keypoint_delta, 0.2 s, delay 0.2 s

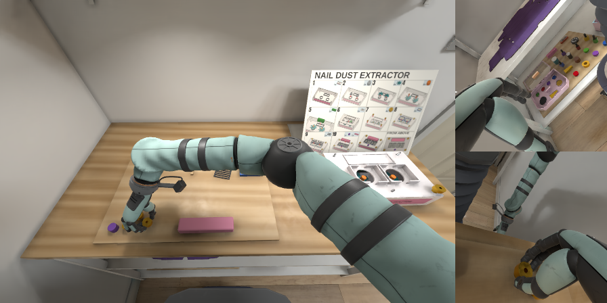R -218 472 161, 0 100 0, -61 0 -79, 17, tips 13 23 104, 20 53 106, 5 53 104. L -329 841 -105, 0 100 0, 0 0 -100, 81, tips 13 10 103, 18 -89 104, 3 -89 105. Base. Head 0 38. Camera 1309, 0 75 66, 100 0 0

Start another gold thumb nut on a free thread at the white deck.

R572475538491499488508499513t502516495i498490497m500493497 L501500500498500500498500500 B500500500
